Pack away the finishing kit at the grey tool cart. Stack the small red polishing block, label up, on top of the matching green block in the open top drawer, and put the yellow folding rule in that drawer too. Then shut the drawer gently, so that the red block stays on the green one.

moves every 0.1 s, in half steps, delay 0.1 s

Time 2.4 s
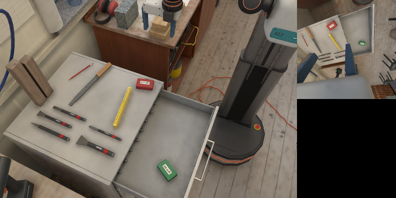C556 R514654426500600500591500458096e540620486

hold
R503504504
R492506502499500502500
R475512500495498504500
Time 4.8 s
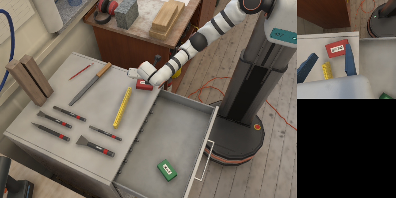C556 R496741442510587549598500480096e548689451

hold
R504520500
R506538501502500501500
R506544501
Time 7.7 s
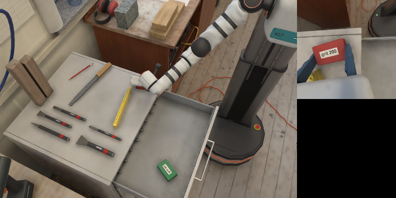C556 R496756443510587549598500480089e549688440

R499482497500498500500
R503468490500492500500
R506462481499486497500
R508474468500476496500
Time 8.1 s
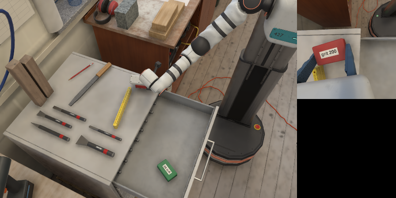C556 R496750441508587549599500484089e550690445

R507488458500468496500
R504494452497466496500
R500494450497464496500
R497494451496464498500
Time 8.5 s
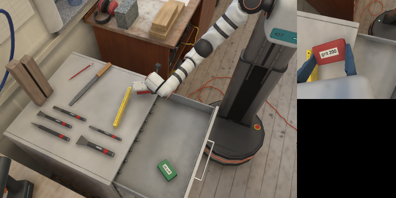C556 R497747432498587549600497509089e553692443

R497496451496466500500
R499496452496464498500
R499494452496464498500
R497494451496466500500
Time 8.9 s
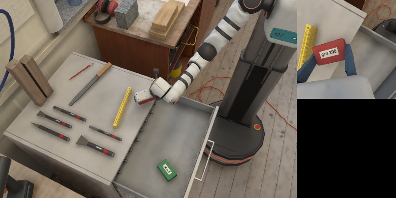C556 R496745421487588545593495537089e556694438

R498492449496466500500
R498492449496464498500
R500492450496464498500
R502490451496466500500
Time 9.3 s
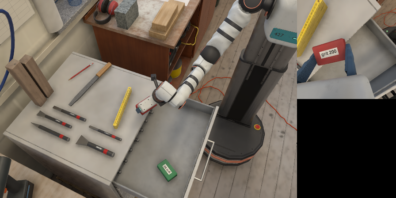C556 R496743410476590537579496561089e559694434

R502488451496466500500
R503486449496464500500
R503486449497464501500
R506486448497466501500
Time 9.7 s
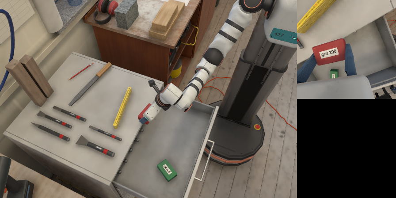C556 R496740398467591527559497581089e562694431

R506484448497466501500
R507482449497464501500
R509482450499464502500
R509482450499466502500
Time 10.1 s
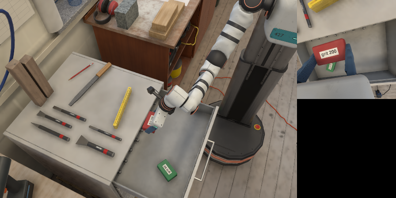C556 R497736387461591516534499594089e565693427

R510480448496466503500
R512478449496464503500
R514478450498464504500
R514478450498464504500
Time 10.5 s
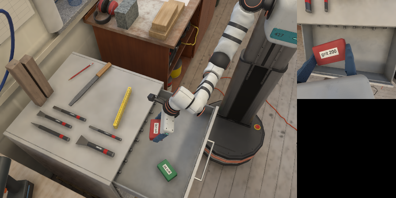C556 R499731375457590503507500600089e567693424

R515478449498466504500
R516478450498466504500
R518478451498464504500
R516476450498464504500
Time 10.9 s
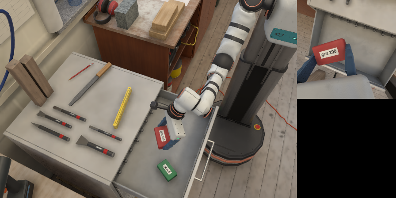C556 R503726364455589490479500598089e570692420

R517478452498466504500
R517480457498468504500
R517480461498472504500
R515486469498478504500
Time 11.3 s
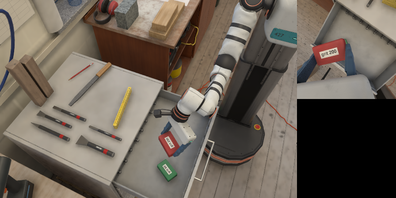C556 R506721353457588478454500589089e571690417

R513490477498484504500
R507494488499492502500
R505496496500496500500
hold
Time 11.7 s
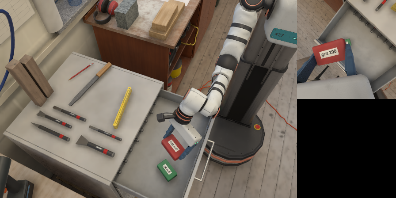C556 R508719349458587473445500584089e572688415

hold
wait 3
R504500500
R506500501
hold
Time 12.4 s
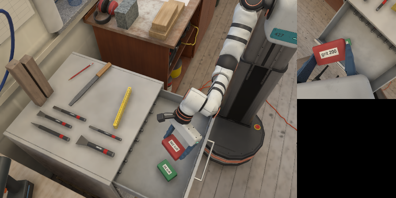C556 R508719349458587473445500584089e572688415

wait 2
R502502501
R502508501e497506496
R502520501e497518496
R503532499e497528496
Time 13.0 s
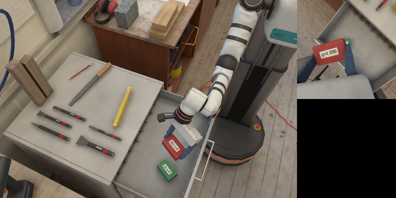C556 R508720349458587473445500584089e572690415

R503544499e499536497
R503552499e498540499
R502552501e498540499
R502544501e498538499
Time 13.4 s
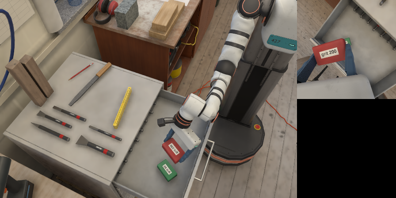C556 R508729349458587473445500584089e572698415

R502540501e499536497
R503540499e497536496
R503540499e497538496
R503542499e497540496
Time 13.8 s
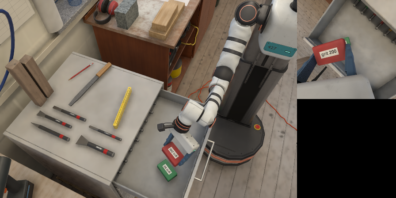C556 R508740349458587473445500584089e572710416

R502546501e498540499
R502542501e496538498
R502540501e497538496
R503542499e497538496
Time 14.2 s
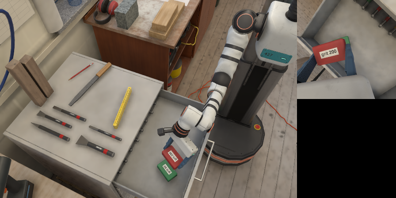C556 R508750349458587473445500584089e572720416

R503542499e497538496
R500538500e497536496
R502530501e496534495
R502518501e497522496
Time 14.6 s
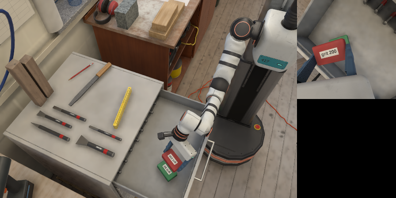C556 R508758349458587473445500584089e572727416

hold
hold
hold
hold
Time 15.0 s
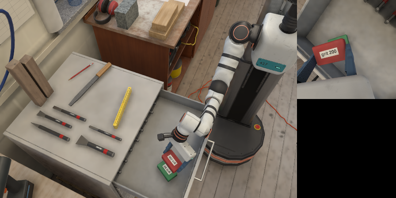C556 R508760349458587473445500584089e572730415

hold
R489512491
R476524485
R476534485
R485542490497498501500
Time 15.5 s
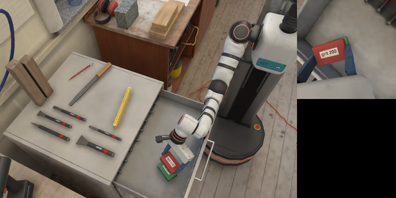C556 R506762348458587473445500584089e570727414

R495540493
R499538497
R503532499
R503526499
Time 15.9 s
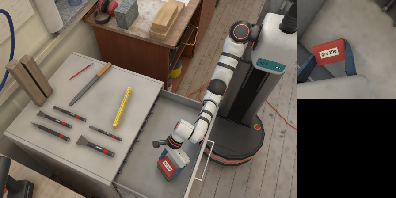C556 R503772346458587472445500583089e569726413

R503520499
R501512498
hold
hold
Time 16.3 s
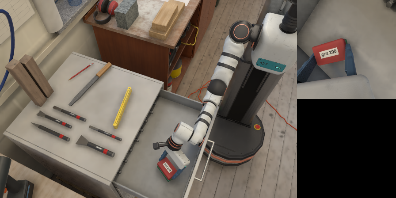C556 R503775346458587472445500583089e569726413

hold
hold
hold
R499502497
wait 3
